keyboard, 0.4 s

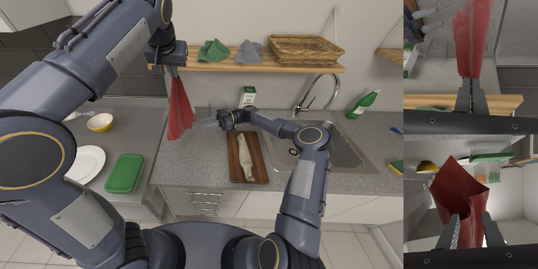R 15 496 517, -98 12 -18, 18 -1 -98, 33. L -95 231 492, 2 85 53, -99 -5 12, 2. Base. Head 3 48. Camera 693, 0 74 67, 100 0 0

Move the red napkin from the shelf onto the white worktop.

R> a22 f6 w8 k1 q13 j3 L> z2
